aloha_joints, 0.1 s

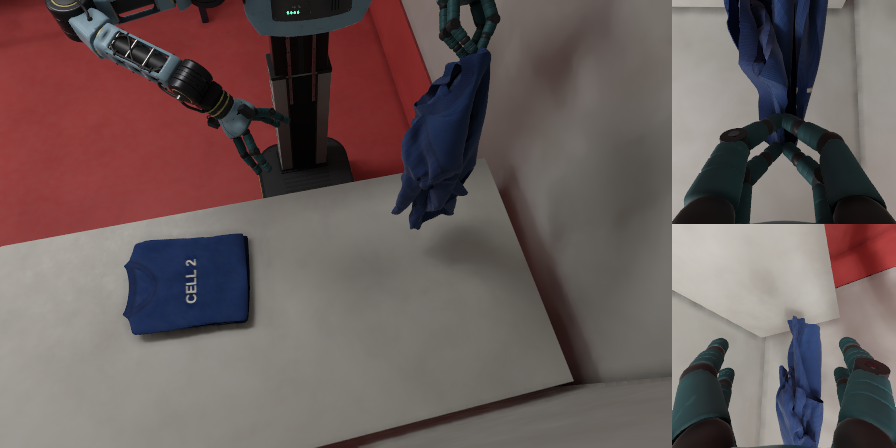R joints 85 86 -87 135 101 -46 -107, 416 -160 453, 33 62 -71, -88 48 0, 112, tips 19 -66 131, 19 66 131, -19 66 131, -19 -66 131. L joints 124 54 -74 117 70 -89 -29, 505 188 781, 90 0 -43, 0 100 0, 0, tips 19 3 131, 19 -6 132, -19 -9 133, -19 6 133. Torso joints 930. Base. Camera 989 -186 1362, -36 13 -93, 22 97 5
[2.158, 0.945, -1.293, 2.046, 1.218, -1.558, -0.510, 0.00, 0.019, 0.003, 0.131, 0.019, -0.006, 0.132, -0.019, -0.009, 0.133, -0.019, 0.006, 0.133, 1.481, 1.492, -1.510, 2.349, 1.760, -0.798, -1.875, 1.00, 0.019, -0.066, 0.131, 0.019, 0.066, 0.131, -0.019, 0.066, 0.131, -0.019, -0.066, 0.131, 0.930, 0.000, 0.000, 0.000]

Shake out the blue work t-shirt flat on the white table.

[2.157, 0.947, -1.293, 2.050, 1.211, -1.553, -0.507, 0.00, 0.019, -0.023, 0.114, 0.019, 0.031, 0.104, -0.019, 0.032, 0.103, -0.019, -0.034, 0.103, 1.476, 1.501, -1.511, 2.345, 1.781, -0.791, -1.908, 1.00, 0.019, -0.066, 0.131, 0.019, 0.066, 0.131, -0.019, 0.066, 0.131, -0.019, -0.066, 0.131, 0.930, 0.000, 0.000, 0.000]
